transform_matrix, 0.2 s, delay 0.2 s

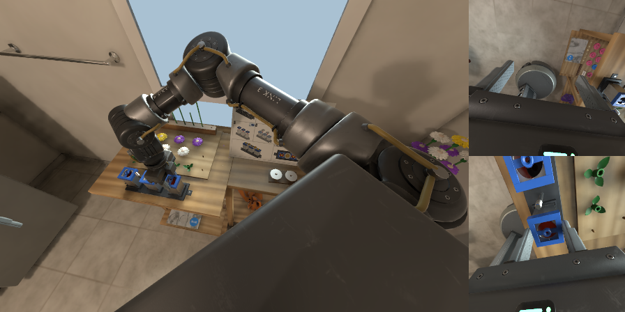R 484 9 104, 0 0 -100, 72 -70 0, 50. L 481 440 202, 0 0 -100, 68 -74 0, 110. Base. Head -34 54. Camera 111 -40 648, 49 -33 -81, -56 -83 0
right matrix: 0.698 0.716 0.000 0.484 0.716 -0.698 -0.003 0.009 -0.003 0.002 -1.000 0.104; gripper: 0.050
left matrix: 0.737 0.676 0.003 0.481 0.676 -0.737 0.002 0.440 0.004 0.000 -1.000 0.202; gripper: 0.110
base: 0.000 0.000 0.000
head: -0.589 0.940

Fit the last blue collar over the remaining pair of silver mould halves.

right matrix: 0.698 0.716 0.000 0.484 0.716 -0.698 -0.002 0.009 -0.002 0.002 -1.000 0.100; gripper: 0.041
left matrix: 0.737 0.676 0.003 0.481 0.676 -0.737 0.003 0.440 0.004 0.000 -1.000 0.202
